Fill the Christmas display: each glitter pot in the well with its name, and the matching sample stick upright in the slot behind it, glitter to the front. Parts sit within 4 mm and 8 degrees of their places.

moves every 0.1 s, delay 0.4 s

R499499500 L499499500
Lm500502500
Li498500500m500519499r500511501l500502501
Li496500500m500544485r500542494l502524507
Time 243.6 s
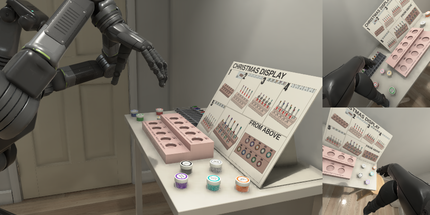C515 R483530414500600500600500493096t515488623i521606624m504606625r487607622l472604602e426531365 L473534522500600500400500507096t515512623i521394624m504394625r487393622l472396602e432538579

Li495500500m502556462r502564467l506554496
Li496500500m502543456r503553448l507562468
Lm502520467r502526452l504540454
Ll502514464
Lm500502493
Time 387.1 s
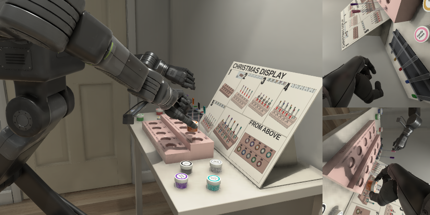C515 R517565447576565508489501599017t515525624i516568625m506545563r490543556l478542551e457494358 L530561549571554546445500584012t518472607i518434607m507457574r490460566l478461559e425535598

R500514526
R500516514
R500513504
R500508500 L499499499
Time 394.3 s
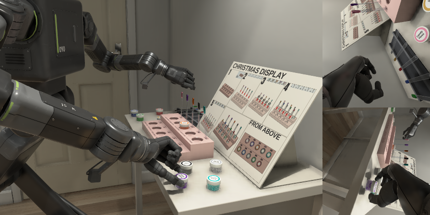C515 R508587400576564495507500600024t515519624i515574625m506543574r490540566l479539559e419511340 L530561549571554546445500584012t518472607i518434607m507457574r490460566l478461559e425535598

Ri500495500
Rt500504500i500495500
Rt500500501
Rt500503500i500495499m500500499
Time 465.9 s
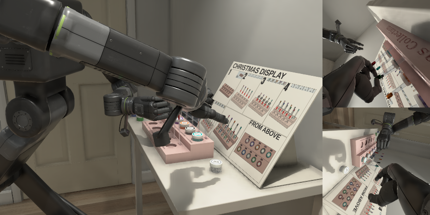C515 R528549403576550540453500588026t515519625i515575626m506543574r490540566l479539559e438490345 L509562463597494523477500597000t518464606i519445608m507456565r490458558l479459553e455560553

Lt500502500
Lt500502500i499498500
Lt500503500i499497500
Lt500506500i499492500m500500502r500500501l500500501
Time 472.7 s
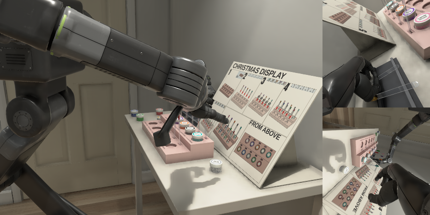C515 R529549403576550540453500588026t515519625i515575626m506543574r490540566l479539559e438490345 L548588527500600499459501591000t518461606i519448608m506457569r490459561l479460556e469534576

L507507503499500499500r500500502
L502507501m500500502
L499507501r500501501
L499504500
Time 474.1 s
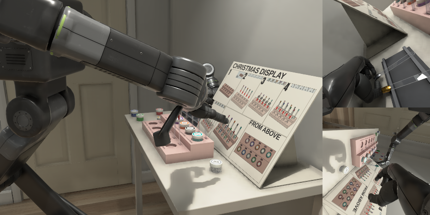C515 R529549403576550540453500588026t515519625i515575626m506543574r490540566l479539559e438490345 L558592531503600494459507591008t517470606i518436607m506456574r490460566l478461559e474535569

Lt500503500i500501499
Lt501500499i500502498m500500499r500500499l501500499
Lt501496497i500504497m500500497r500500497l501500497
Li501505497
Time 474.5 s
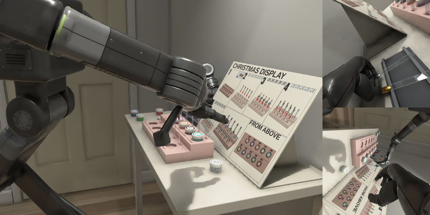C515 R529549403576550540453500588026t515519625i515575626m506543574r490540566l479539559e438490345 L557592531503600494459507591002t517465606i518441609m506456574r490460566l478461560e474535569

Lm500500497r500500497
Lt500495498i501506498m500500497r500500497l501500497
Lm500500497
Lm500500497r500500497
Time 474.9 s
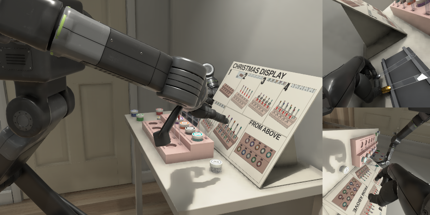C515 R529549403576550540453500588026t515519625i515575626m506543574r490540566l479539559e438490345 L557592531503600494459507591002t518466606i518443607m506456573r490460565l479461559e474535569

L500497500t500494498i501506497m500500497r500500497l500500498
L500495500m500500497l500500498
L499493500m500500497r499499497l500500498
L498491500
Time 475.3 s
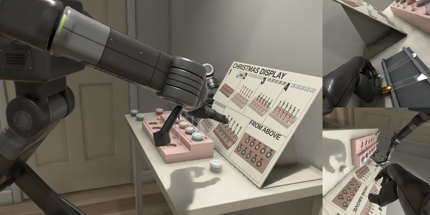C515 R529549403576550540453500588026t515519625i515575626m506543574r490540566l479539559e438490345 L557592531503600494459507591000t518465606i519444607m506456569r491460561l480461555e474535569

L499492500m500499498l500499499e501495504
L499494501
L499497501
Lt501494497m500499499r500499499l500499499
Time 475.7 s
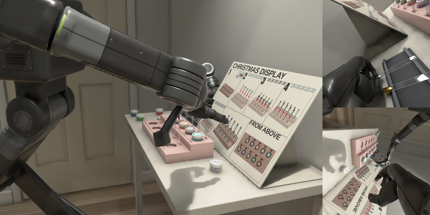C515 R529549403576550540453500588026t515519625i515575626m506543574r490540566l479539559e438490345 L557590530503600494459507591000t517465606i519444607m506456565r490460558l479461553e474534569

hold
hold
L498492500500500498500r500498499l500499499
L496484500501500495500
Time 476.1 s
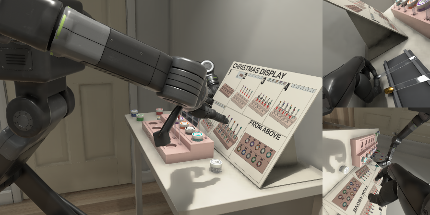C515 R529549403576550540453500588026t515519625i515575626m506543574r490540566l479539559e438490345 L557589531503600494459507591000t517465606i519444607m506455564r490459557l479460552e474533571

L494473499503500492500
L491464497504501489500
L489457493505501486500
L488457490505501486500
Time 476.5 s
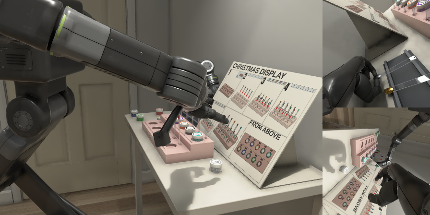C515 R529549403576550540453500588026t515519625i515575626m506543574r490540566l479539559e438490345 L557587530505600494459507591001t517465606i519444607m506454563r490458556l478458551e472533573

L489456487505501485500
L490456485505501485500
L489458483504500485500
L489458481504500485500
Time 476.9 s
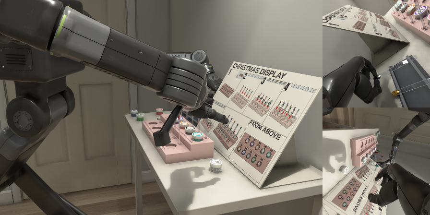C515 R529549403576550540453500588026t515519625i515575626m506543574r490540566l479539559e438490345 L555574529519598500461508592001t517465606i519444607m506454563r490457556l478458551e467530581

L489459479505501485500
L489460476506501485500
L488463474505501485500
L487465472505501485500
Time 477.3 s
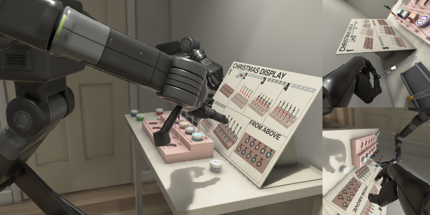C515 R529549403576550540453500588026t515519625i515575626m506543574r490540566l479539559e438490345 L551555523542591507463510593001t517465606i519444607m506454563r490457556l478458551e463525588

L486468470505501485500
L484471467505500484500
L482477465505500485500
L479483463505501485500
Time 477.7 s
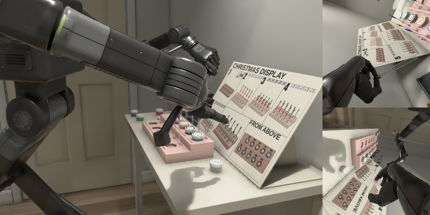C515 R529549403576550540453500588026t515519625i515575626m506543574r490540566l479539559e438490345 L547538513560579513467510594001t517465606i519444607m506454563r490457556l478458551e465524586

L477490462505501485500
L474498464506501485500
L471507466506500484500
L469513470505500484500e498526476
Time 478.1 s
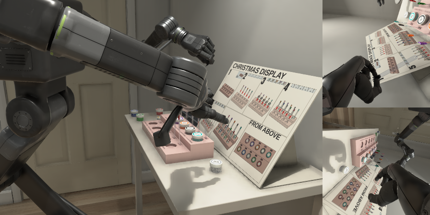C515 R529549403576550540453500588026t515519625i515575626m506543574r490540566l479539559e438490345 L542527499576563518469510595001t517465606i519444607m506454563r490457556l478458551e471527578

L467519474505501485500
L466524479505501485500
L467528485505500485500
L466532490505500484500
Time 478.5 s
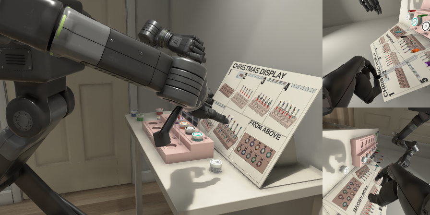C515 R529549403576550540453500588026t515519625i515575626m506543574r490540566l479539559e438490345 L531527484588543521472509596001t517465606i519444607m506454563r490457556l478458551e473537567

L468532496505501484500
L471532500505501486500e471517508
L477530503504500488500e477511509
L484526504503500491500
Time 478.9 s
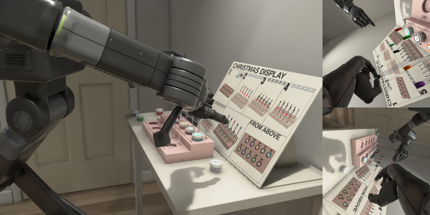C515 R529549403576550540453500588026t515519625i515575626m506543574r490540566l479539559e438490345 L520535476594525523475507596001t517465606i519444607m506454563r490457556l478458551e468546562

L491519504
L497510503501500498500
L499504501
hold
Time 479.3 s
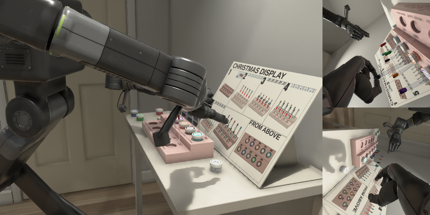C515 R528549403576550540453500588026t515519625i515575626m506543574r490540566l479539559e438490345 L507549475597503523477506597001t517465606i519444607m506454563r490457556l478458551e454555565

L500499501
hold
hold
hold
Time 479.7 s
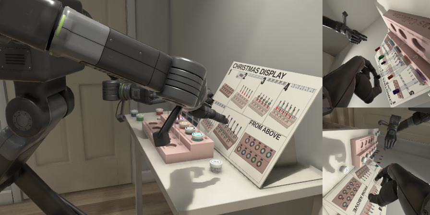C515 R528549403576550540453500588026t515519625i515575626m506543574r490540566l479539559e438490345 L506554475597499523477505597001t517465606i519444607m506454563r490457556l478458551e453556566

Lt502494498
L500500501
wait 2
L500499502
hold
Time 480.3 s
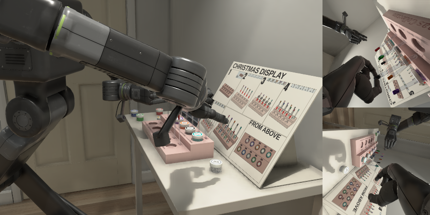C515 R528549403576550540453500588026t515519625i515575626m506543574r490540566l479539559e438490345 L506554475597499523477505597001t518465606i519444607m506454563r490457556l478458551e453556566

L500499501
L500500501
L502501503
L502503504
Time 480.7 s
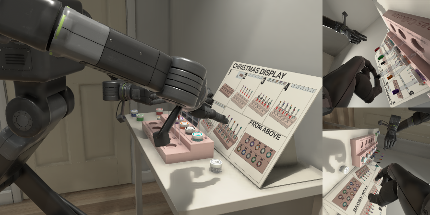C515 R528549403576550540453500588026t515519625i515575626m506543574r490540566l479539559e438490345 L506554476597499523477505597001t518465606i519444607m506454563r490457556l478458551e453556566

L501504503
L500505502
L500505501
L499505501
L498505500501500499500
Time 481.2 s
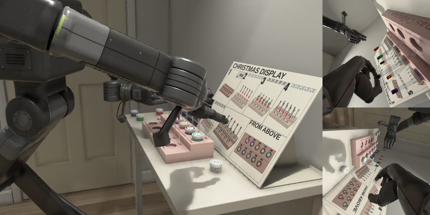C515 R528549403576550540453500588026t515519625i515575626m506543574r490540566l479539559e438490345 L507554476597499523477505597001t518465606i519444607m506454563r490457556l478458551e453555567

L498505500
L498505500501500499500
L498505501
L498505501501500499500
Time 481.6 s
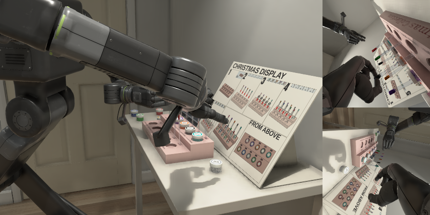C515 R528549403576550540453500588026t515519625i515575626m506543574r490540566l479539559e438490345 L507557476597499523477505597001t518465606i519444607m506454563r490457556l478458551e452556567

L499505501
L499505500
L499504500
L499504501
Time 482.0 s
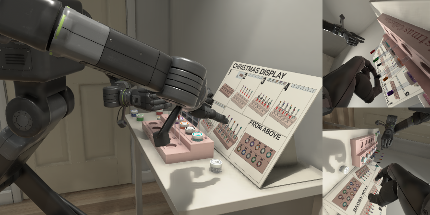C515 R528549403576550540453500588026t515519625i515575626m506543574r490540566l479539559e438490345 L506559476597498523477504597001t518465606i519444607m506454563r490457556l478458551e451556567

L500503501
hold
L500499501
hold
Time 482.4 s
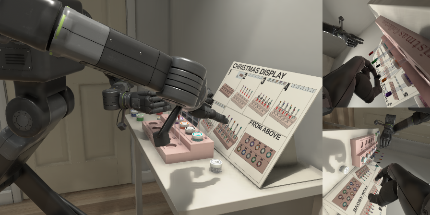C515 R528549403576550540453500588026t515519625i515575626m506543574r490540566l479539559e438490345 L506561476597497523477503597001t518465606i519444607m506454563r490457556l478458551e450557566

hold
hold
hold
hold
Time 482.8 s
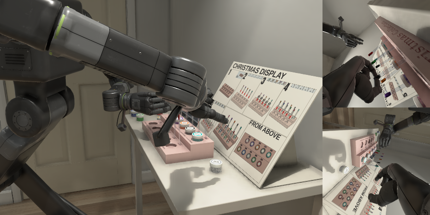C515 R528549403576550540453500588026t515519625i515575626m506543574r490540566l479539559e438490345 L506562476597497523477503597001t518465606i519444607m506454563r490457556l478458551e450557566

Lt500496498i501504498
Lt500499500i500501500
Lt500501500i500499500
Lt500502500i500498500
Lt500502499i500498499
Lt500503500i499498500
Lt500506500i499492500m500501503r500502502l500501502
Lt500504500m500502507r500501504l500501503
Lm500502507r500503505l501502506
Lm500501507r500501506l501501504
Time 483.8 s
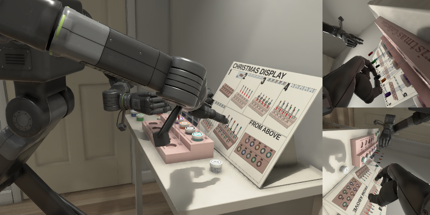C515 R528549403576550540453500588026t515519625i515575626m506543574r490540566l479539559e438490345 L506562476597497523477503597004t518467606i519442607m506454563r490457556l478458551e450557566

L498499501m500500505
L494498500r500500504l500500502
L490496498t500499500i500501500r500500503l500501503
L487493496500500502500t499497499i500502499m500500499r500500501l501501502
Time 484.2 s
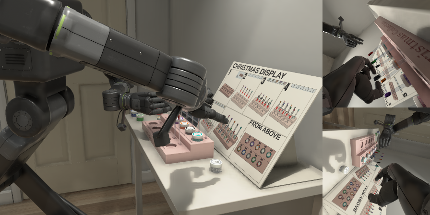C515 R528549403576550540453500588026t515519625i515575626m506543574r490540566l479539559e438490345 L506562476597497523477503597012t518472606i518435608m506456569r490459559l478459554e450557566

L489488496499500504500t500499500i500501500m500500501r500500501l501501502
L498482497498500507500t500498499i500502499m500500499r500500499l501500500
L511478502497500510500t500500501i500500501m500500501r500500501l500500501
L525476509496500513500t500499500i500501500
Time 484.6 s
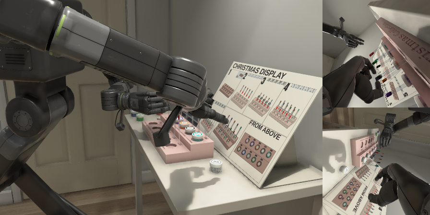C515 R528549403576550540453500588026t515519625i515575626m506543574r490540566l479539559e438490345 L503561475597497523477503597011t518472606i518435608m506457574r490460565l478461558e449558565

L533479518495500516500t500501501i500500501e525475516
L538483526495501518500
L539489532494501519500
L537494536494500519500
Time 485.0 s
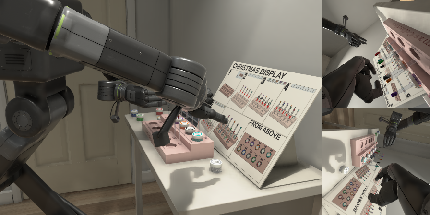C515 R528549403576550540453500588026t515519625i515575626m506543574r490540566l479539559e438490345 L504554475597509523477503597009t518470606i518436607m507457573r490460565l479461559e453556565

L535498540494500519500
L531501544494500519500
L528505546494500520500
L523508547494501520500
